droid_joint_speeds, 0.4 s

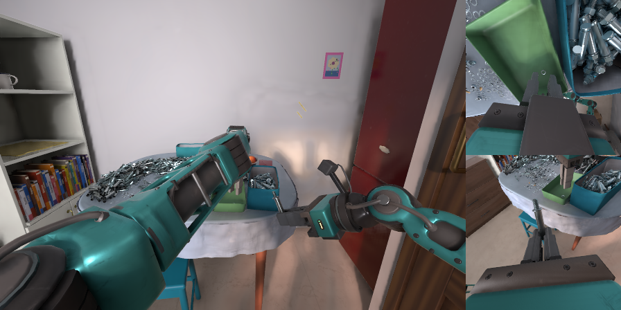R joints 83 -9 -82 62 -68 42 -39, 449 288 128, -7 86 -50, 100 8 0, 10. L joints 99 21 111 28 64 86 149, 534 562 64, -1 2 -100, 28 -96 -2, 21. Torso joints 21. Camera 101 71 401, 62 72 -29, 76 -65 0

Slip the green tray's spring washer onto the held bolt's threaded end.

[0.00, 0.00, 0.00, 0.00, 0.00, 0.00, 0.00, 0.92, -0.15, -0.07, 0.06, 0.17, 0.08, -0.19, -0.06, 0.77, 0.000]
